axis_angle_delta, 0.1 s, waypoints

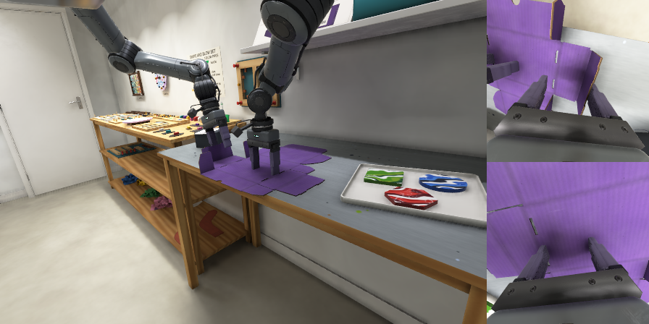R 410 -76 815, 0 0 -100, 1 100 0, 76. L 395 131 863, 0 -28 -96, 0 96 -28, 76. Base. Camera -108 -612 1083, 60 74 -31, 76 -65 -9

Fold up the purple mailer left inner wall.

right position: -0.1 -0.1 -0.9; rotation: 0.95 -0.28 0.14 0.3
left position: 0.5 2.2 -4.0; rotation: 0.86 0.50 -0.10 0.3
base: 0.0 0.0 0.0
